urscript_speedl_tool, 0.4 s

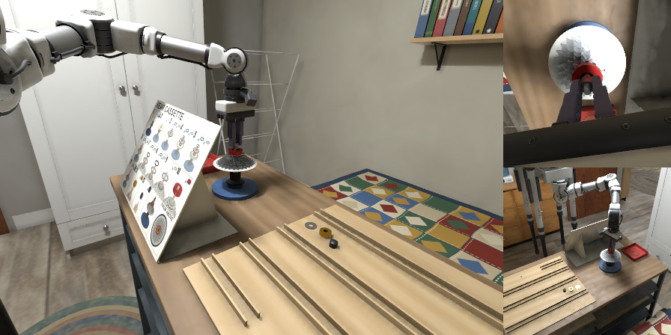R -42 215 730, 0 100 0, -72 0 -70, 16. Base. Camera 377, 1 38 93, 100 -3 0

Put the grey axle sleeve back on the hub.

speedl(in_tool([0.000, 0.000, 0.023, 0.00, 0.00, 0.00]), a=5)
rq_move(255)
set_base([0.000, 0.000, 0.000])
